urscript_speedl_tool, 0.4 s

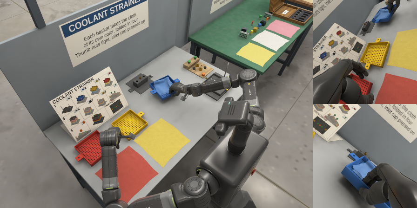R 109 1129 1082, -29 93 23, -71 -37 60, 0, tips 16 41 123, 21 54 126, 4 50 124, -12 47 121, -27 47 108. L -201 1024 634, 0 100 0, 11 0 -99, 45, tips 15 -17 124, 24 -76 126, 6 -77 125, -10 -40 66, -21 -39 59. Base. Camera 1188, 0 75 66, 100 0 0

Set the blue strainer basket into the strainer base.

speedl(in_tool([-0.016, 0.013, -0.057, 0.02, 0.02, -0.02]), a=5) # right
rq_move(255) # right
set_thumb([0.000, 0.000, 0.000]) # right
set_index([0.000, 0.000, 0.000]) # right
set_middle([0.000, 0.000, 0.000]) # right
set_ring([0.000, 0.000, 0.000]) # right
set_little([0.000, 0.000, 0.000]) # right
speedl(in_tool([0.000, 0.000, 0.000, 0.00, 0.00, 0.00]), a=5) # left
rq_move(135) # left
set_thumb([0.000, 0.000, 0.000]) # left
set_index([0.000, 0.000, 0.000]) # left
set_middle([0.000, 0.000, 0.000]) # left
set_ring([0.000, 0.000, 0.000]) # left
set_little([0.000, 0.000, 0.000]) # left
set_base([0.000, 0.000, 0.000])
